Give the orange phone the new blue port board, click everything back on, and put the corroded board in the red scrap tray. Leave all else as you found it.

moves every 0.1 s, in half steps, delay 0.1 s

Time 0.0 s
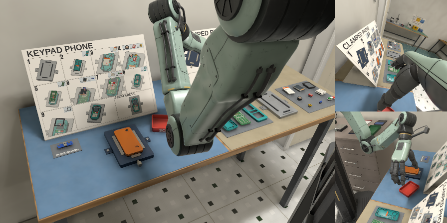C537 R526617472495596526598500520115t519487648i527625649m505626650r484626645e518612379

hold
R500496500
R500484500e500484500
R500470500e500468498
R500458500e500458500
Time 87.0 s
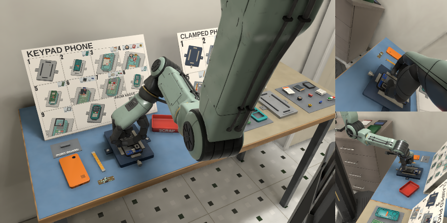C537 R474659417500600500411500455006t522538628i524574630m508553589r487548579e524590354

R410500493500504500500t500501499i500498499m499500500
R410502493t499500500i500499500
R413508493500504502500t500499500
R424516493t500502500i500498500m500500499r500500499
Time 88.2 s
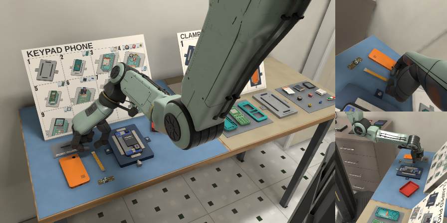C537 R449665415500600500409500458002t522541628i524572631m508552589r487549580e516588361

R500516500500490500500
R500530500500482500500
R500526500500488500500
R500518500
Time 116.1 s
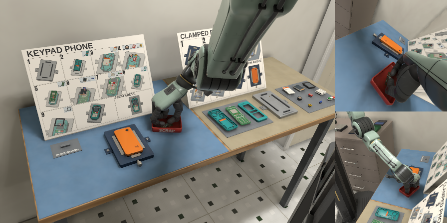C537 R508669455501600500407501464001t522541628i524571631m508552588r487549579e532575393

Rr500500501
R500494500
R500474500
R500452500t500498500i500502500
R501440496502500502500t500495500i499505500
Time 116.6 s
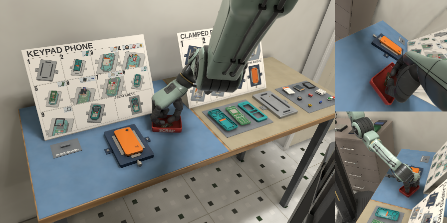C537 R508664455501600500407501464002t522541628i524572631m508552590r487549579e531577390

R501436492507500503500t500492500i499508500
R504446485515500505500t500490500i498510500
R505462481524500508500t500489500i499511499
R506472477528500509500t499488502i498511500
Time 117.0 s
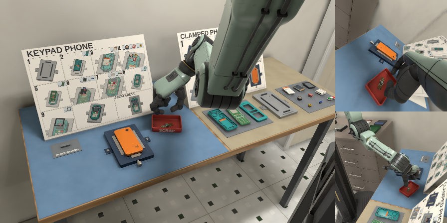C537 R509653453498600509407501464016t522532628i523581631m508552590r487549580e532584377

R506476477530500509500t498489507i498511506
R506476477532500509500t497492508i498507508
R506476477532500509500t497495507i498506508
R506476477532498509500
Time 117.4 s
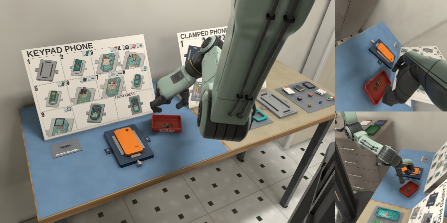C537 R510647449491594532406503465035t520519636i521594637m508552590r487549580e532589359

R506478479532500511500t499499502
R506478477532500511500t500499501
R506478477532500509500t501499501
R506478479532500509500
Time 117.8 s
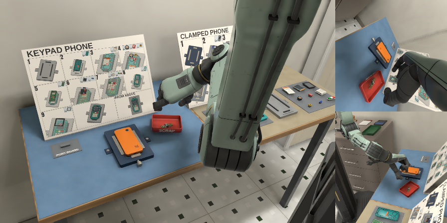C537 R511641445485583554406505466038t519517639i520596640m508552590r487549580e531591343

R507478481530500509500
R504486487519500507500
R501494494509500503500
R500500500
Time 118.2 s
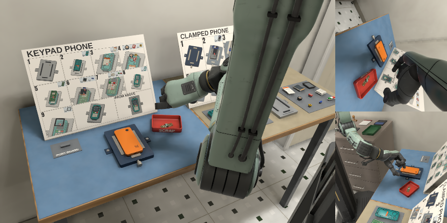C537 R512636442480571568406506467038t519517639i520596640m508552590r487549580e529592334

hold
hold
hold
hold
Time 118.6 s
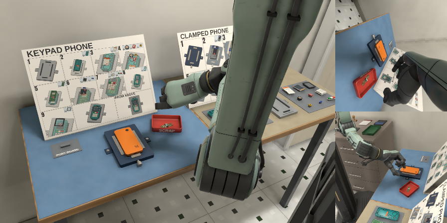C537 R512636442481571568406506467038t519517639i520596640m508552590r487549580e529592334

hold
hold
hold
hold
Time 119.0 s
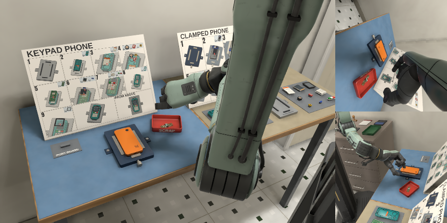C537 R512636442481571568406506467038t519517639i520596640m508552590r487549580e529592334

hold
hold
hold
hold
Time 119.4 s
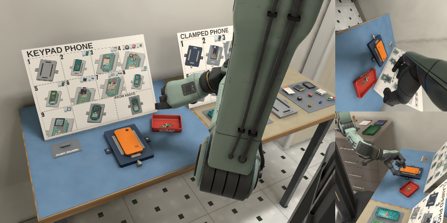C537 R512636442481571568406506467038t519517639i520596640m508552590r487549580e529592334

done
